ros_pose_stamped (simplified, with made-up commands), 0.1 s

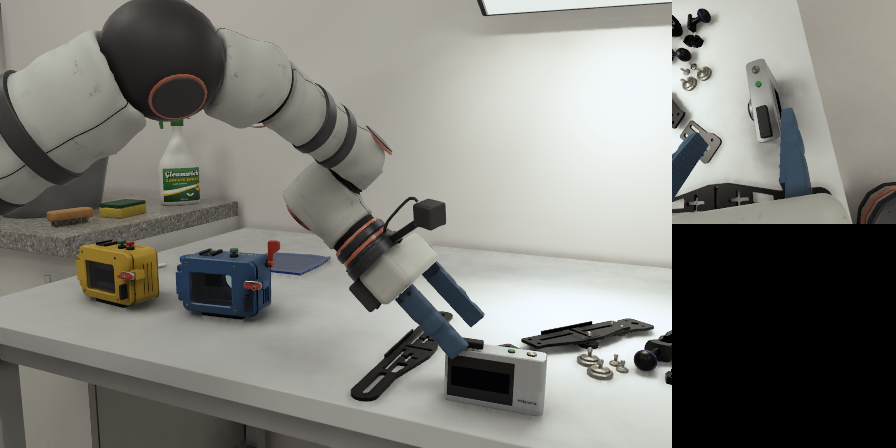R 409 -535 70, 3 -73 -69, -100 -5 1, 96. Camera -174 -678 298, 89 42 -17, 43 -90 0
pose: {position: {x: 0.4094, y: -0.5350, z: 0.0703}, orientation: {x: 0.667, y: -0.632, z: 0.284, w: 0.275}}
gripper: {position: 0.0960}

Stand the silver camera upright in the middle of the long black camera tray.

pose: {position: {x: 0.4157, y: -0.5411, z: 0.0534}, orientation: {x: 0.669, y: -0.630, z: 0.286, w: 0.270}}
gripper: {position: 0.0560}
